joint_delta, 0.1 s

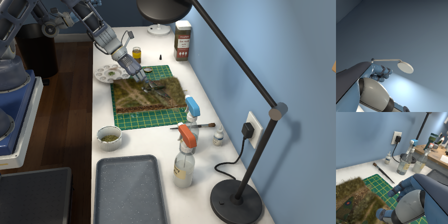R joints -37 40 2 106 106 -49 -2, 707 90 880, 49 16 -86, 34 -94 2, 18, tips 12 18 104, 12 60 106, 5 37 63, -8 34 56. L joints 95 48 34 134 118 88 -112, 536 442 1039, 89 -42 17, -33 -86 -38, 81, tips 13 10 103, 18 -89 104, 3 -89 105, -11 -90 102. Torso joints 486. Camera 588 -832 1458, 19 76 -63, 98 -20 5

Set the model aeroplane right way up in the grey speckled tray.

R502555521420505510444500t500500500i500501499m500500500r500500500 L500500500500499500500500
